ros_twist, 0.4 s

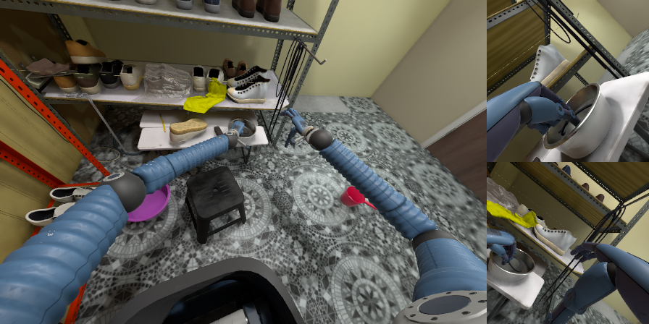R 769 -513 206, 53 9 -84, 84 -11 53, 116, tips 15 -42 129, 23 126 133, 6 126 133, -10 126 128. L 945 -353 50, 47 -33 -82, -67 47 -58, 0, tips 17 -34 144, 16 -45 143, 6 -37 68, -9 -36 58. Camera 253 -36 752, 53 -29 -79, -31 -94 14

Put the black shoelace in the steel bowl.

right_twist: {linear: {x: 0.000, y: 0.000, z: 0.000}, angular: {x: 0.00, y: 0.00, z: 0.00}}
right_gripper: {position: 0.116}
right_thumb: {thumb_x: 0.000, thumb_y: 0.000, thumb_z: 0.000}
right_index: {index_x: 0.000, index_y: 0.000, index_z: 0.000}
right_middle: {middle_x: 0.000, middle_y: 0.000, middle_z: 0.000}
right_ring: {ring_x: 0.000, ring_y: 0.000, ring_z: 0.000}
left_twist: {linear: {x: -0.001, y: 0.000, z: 0.002}, angular: {x: 0.00, y: 0.00, z: 0.00}}
left_gripper: {position: 0.019}
left_thumb: {thumb_x: -0.003, thumb_y: 0.075, thumb_z: 0.004}
left_index: {index_x: -0.006, index_y: -0.085, index_z: 0.012}
left_middle: {middle_x: 0.001, middle_y: 0.005, middle_z: 0.033}
left_ring: {ring_x: 0.000, ring_y: 0.011, ring_z: 0.027}
